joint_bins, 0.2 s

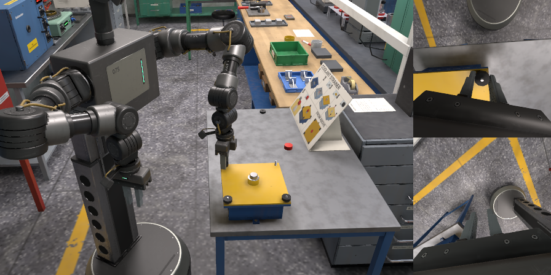R joints 114 54 -117 137 -75 5 71, 379 -336 1072, 0 0 -100, -99 -16 0, 23. L joints 105 3 -132 103 -47 6 -161, 476 85 962, 0 0 -100, -21 98 0, 30. Torso joints 841. Base. Camera 969 -945 1814, -41 74 -54, 88 47 -3

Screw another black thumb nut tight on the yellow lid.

128 128 128 128 128 128 129 54 121 134 141 129 114 123 213 104 128 128 128 128
